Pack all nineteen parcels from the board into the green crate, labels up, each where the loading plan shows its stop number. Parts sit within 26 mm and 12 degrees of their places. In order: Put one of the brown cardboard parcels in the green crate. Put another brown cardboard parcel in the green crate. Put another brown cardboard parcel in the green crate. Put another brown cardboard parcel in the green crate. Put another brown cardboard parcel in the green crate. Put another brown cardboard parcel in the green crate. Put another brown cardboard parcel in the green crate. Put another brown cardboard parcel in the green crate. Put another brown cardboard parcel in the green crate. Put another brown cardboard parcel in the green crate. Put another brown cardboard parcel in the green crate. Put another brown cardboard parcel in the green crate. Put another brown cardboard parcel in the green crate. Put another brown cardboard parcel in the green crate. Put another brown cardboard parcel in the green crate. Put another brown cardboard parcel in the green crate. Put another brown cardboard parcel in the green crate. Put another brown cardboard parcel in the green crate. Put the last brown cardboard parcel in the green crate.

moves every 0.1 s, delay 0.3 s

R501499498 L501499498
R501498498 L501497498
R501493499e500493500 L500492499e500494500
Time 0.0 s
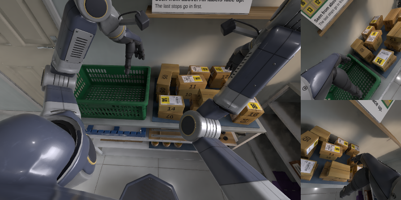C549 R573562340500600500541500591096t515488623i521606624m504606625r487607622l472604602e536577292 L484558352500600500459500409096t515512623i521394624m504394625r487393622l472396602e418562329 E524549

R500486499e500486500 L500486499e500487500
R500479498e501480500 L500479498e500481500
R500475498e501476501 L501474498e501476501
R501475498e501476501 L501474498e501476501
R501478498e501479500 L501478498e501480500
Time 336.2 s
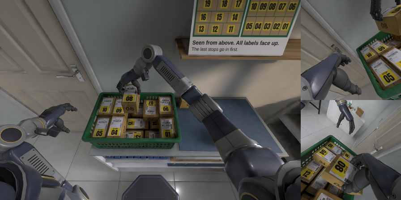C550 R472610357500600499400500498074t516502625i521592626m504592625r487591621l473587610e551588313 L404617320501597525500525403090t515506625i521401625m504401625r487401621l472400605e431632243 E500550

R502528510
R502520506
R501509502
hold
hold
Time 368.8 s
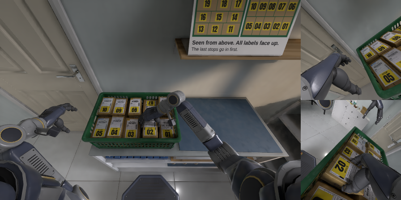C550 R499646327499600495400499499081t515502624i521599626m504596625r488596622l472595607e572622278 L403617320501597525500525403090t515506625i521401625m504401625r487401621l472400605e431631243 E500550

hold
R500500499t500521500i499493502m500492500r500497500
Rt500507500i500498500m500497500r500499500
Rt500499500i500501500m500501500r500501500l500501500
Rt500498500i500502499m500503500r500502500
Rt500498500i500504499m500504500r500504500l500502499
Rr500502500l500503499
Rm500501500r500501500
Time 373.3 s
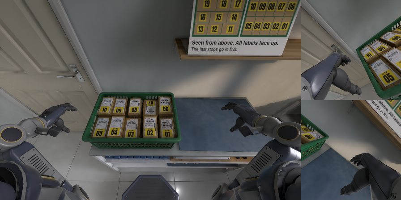C550 R594616321500597525499475597091t515494624i521600626m504600625r488600622l473600604e568631245 L403617320501597525500525403090t515506625i521401625m504401625r487401621l472400605e431631243 E500550

hold
hold
R499500499
hold
R499500499
hold
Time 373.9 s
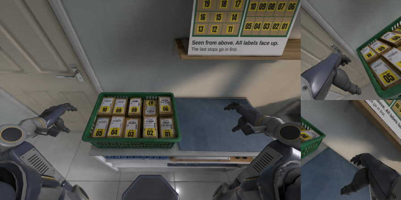C550 R595616321500597525500475597091t515494624i521600626m504600625r488600622l473600604e568631245 L403617320501597525500525403090t515506625i521401625m504401625r487401621l472400605e431631243 E500550

hold
hold
hold
hold
hold
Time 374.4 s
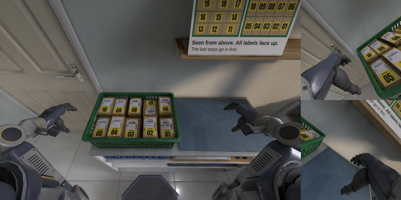C550 R594616321500597525500475597091t515494624i521600626m504600625r488600622l473600604e567631245 L403617320501597525500525403090t515506625i521401625m504401625r487401621l472400605e431631243 E500550

hold
hold
hold
hold
hold
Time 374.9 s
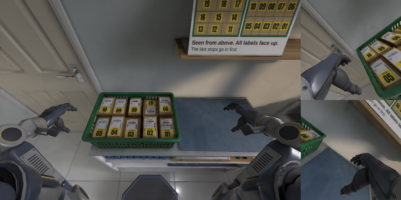C550 R594616321500597525500475597091t515494624i521600626m504600625r488600622l473600604e568631245 L403617320501597525500525403090t515506625i521401625m504401625r487401621l472400605e431631243 E500550

done
